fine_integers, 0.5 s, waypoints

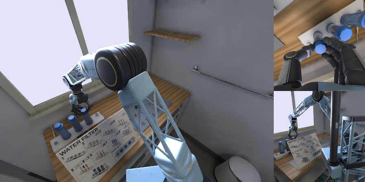R 577 545 1018, -1 8 -100, -12 99 8, 34, tips 0 -27 175, 30 20 177, 0 31 178, -30 20 177. Base. Camera 25 195 1636, 76 -8 -64, -10 -99 0
57677,54534,101841,1819,-31329,-1336,3413,0,-2665,17543,3034,2011,17658,0,3077,17828,-3034,2004,17665,0,0,0

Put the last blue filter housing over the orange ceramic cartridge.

57393,54796,101848,-11905,-29501,-1131,1952,0,-1878,17228,3034,1998,17662,0,1712,17455,-3034,2083,17675,-5,1,4
